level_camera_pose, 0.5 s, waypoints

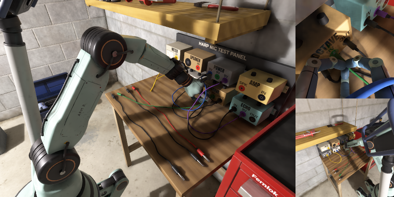R 272 503 644, 72 69 -2, -51 51 -69, 2, tips 0 -6 129, 8 5 133, -9 6 132. Base. Camera 535, -3 60 80, 100 6 0
R568626411572569498449551431002t500500500i500500500m500500500 B500500500

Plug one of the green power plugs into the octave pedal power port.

R572625414572569498449551431000t500503499i490493492m509494493
